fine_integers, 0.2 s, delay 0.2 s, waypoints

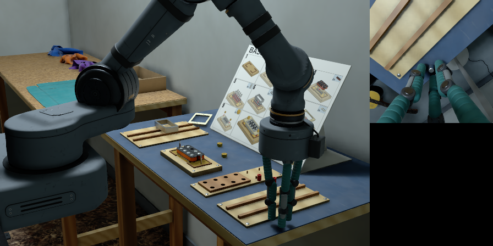R 466 -196 24, 0 0 -100, 100 -3 0, 21. Base. Camera -104 -839 493, 46 83 -31, 88 -48 -1
46551,-19560,2442,-22563,-21836,-40,2101,0,0,0

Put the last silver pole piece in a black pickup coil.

46547,-19534,2455,-22623,-21715,12,4,2,-20,8
